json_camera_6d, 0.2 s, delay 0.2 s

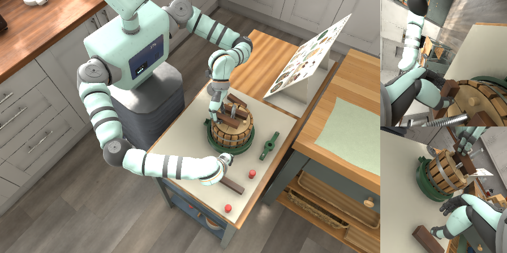R 130 157 975, 18 56 81, 55 -74 39, 38, tips 13 14 105, 20 65 105, 5 64 105. L 116 -36 978, 38 62 69, 50 -76 41, 20, tips 13 -23 104, 20 -55 105, 5 -55 105. Base. Camera 1016, -6 -51 -86
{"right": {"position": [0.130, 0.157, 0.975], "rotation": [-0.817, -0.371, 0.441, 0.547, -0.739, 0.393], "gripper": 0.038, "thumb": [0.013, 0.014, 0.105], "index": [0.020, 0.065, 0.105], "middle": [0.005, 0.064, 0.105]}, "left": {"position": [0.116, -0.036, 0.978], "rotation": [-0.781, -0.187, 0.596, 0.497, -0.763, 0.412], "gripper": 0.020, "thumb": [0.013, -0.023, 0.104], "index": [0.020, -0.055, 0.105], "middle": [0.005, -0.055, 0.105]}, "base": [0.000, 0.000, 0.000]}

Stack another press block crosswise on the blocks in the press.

{"right": {"position": [0.136, 0.196, 0.988], "rotation": [-0.811, -0.392, 0.433, 0.563, -0.725, 0.397], "gripper": 0.038, "thumb": [0.013, 0.014, 0.104], "index": [0.020, 0.065, 0.105], "middle": [0.005, 0.065, 0.105]}, "left": {"position": [0.126, -0.032, 0.977], "rotation": [-0.791, -0.157, 0.591, 0.470, -0.774, 0.424], "gripper": 0.005, "thumb": [0.013, -0.033, 0.102], "index": [0.019, -0.050, 0.104], "middle": [0.005, -0.051, 0.103]}, "base": [0.000, 0.000, 0.000]}
